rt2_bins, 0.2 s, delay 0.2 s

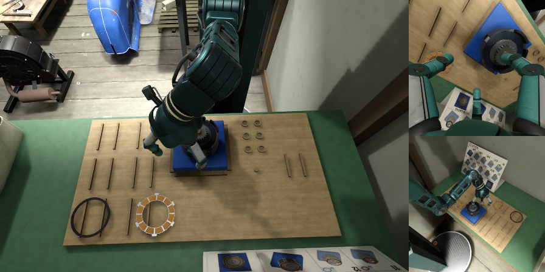R 444 -16 972, -2 1 -100, -43 90 1, 99, tips 0 -58 152, 50 29 153, -50 29 152. Base. Camera 645 93 1450, -45 -12 -89, -24 97 -1

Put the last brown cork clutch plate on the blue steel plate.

0 159 119 115 126 128 152 84 128 128 128 128 128 128 128 128 128 128 128 128
